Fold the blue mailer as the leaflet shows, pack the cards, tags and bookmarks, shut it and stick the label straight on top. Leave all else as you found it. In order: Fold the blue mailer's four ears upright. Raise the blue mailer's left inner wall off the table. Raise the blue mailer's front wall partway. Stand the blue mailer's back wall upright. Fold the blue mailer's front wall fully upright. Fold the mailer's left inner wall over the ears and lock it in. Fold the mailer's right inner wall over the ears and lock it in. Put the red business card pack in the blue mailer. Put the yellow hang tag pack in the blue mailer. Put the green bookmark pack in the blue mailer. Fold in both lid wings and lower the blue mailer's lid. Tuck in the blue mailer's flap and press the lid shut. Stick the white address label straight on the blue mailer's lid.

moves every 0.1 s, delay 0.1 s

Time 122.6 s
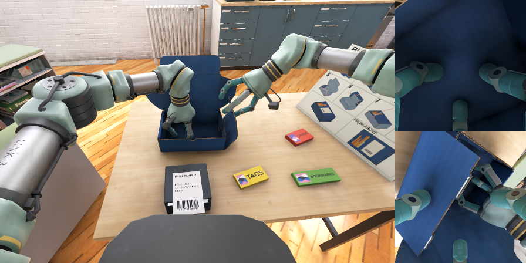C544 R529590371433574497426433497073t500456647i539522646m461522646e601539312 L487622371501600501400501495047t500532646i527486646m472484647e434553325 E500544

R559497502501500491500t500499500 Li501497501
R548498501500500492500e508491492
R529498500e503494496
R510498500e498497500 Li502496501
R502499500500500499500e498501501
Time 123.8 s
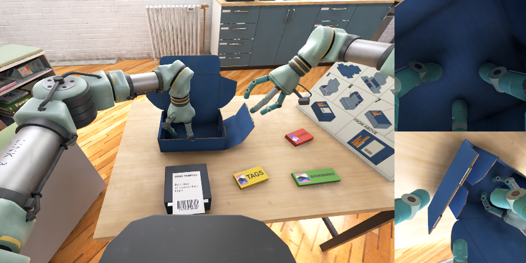C544 R550589372441581497419441496073t500455647i539522646m461522646e606534307 L487622371500600501400500496047t500532647i527484646m473484647e434553325 E500544

R524522505500500503500t500511498i487493498m513492498
R530539507500500504500t500504500i495498500m505497500
R519551505t500499501i501501501m498501501 Lm500502500
R496543501t500496501 Li503496502
R475522499500500501500 Lm500501500
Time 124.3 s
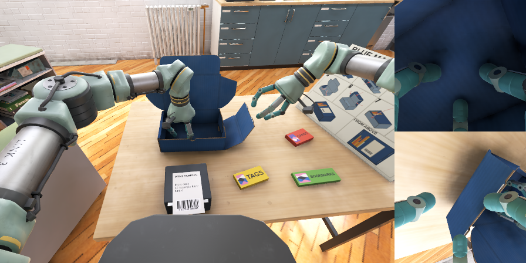C544 R557600374438578497422438496061t500461646i533519646m467519646e608543308 L487622371500600500400500496047t500532647i527484646m473485647e434553325 E500544

R462501498500500502500t500499500
R457491497 Lm499500500
R458488497500500503500
R460486498500500504500 Li504497502
R461489498500500505500
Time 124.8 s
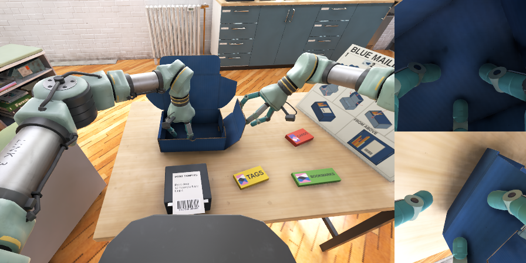C544 R544604374436577497423436496067t500458647i536521647m464520647e605545310 L487622371500600500400500496047t500532647i527483646m473485646e434553325 E500544

R461491498500500505500
R460496498500500505500 Lm498499501
R460500497500500505500m500501499
R464504497t500498500i502501500m499502499 Lt500503501
R472506498500500501500
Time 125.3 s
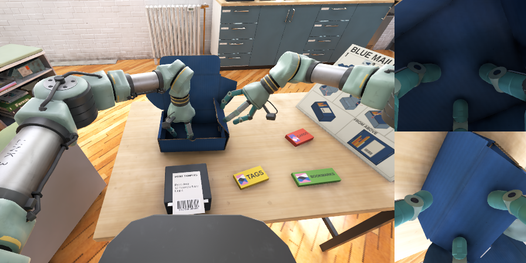C544 R527601373431572497428431496067t500458647i536521647m464520647e600546313 L487622371500600500400500496047t500532647i527483646m473485646e434553325 E500544

R482507499500500496500t500499500i501501500 Li505498502
R489506499500501491500m500500501 Lm497499501
R492504499501501487500t500501500 Lm497498501
R493503499501500485500
R492504499501500483500t500497500i504503500m497502500
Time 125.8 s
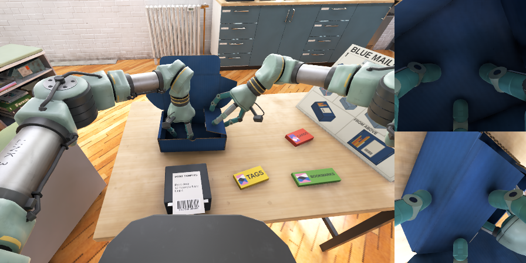C544 R519604373437578497422437497070t500457647i537521647m463522647e593543317 L487622371500600500400500496047t500532647i527484646m473485646e434553325 E500544

R490507499501500480500t500496500i505503500m496502500
R488510499500500478500t500495500m494502500 Lm496498501
R489512499499500479500m495502500e455481511 Lm496497501
R492513499499500482500t500501500i499499500m498500500e459488510 Lt500503501i506498502
R496512500499500485500t500505499i495497499m505496499
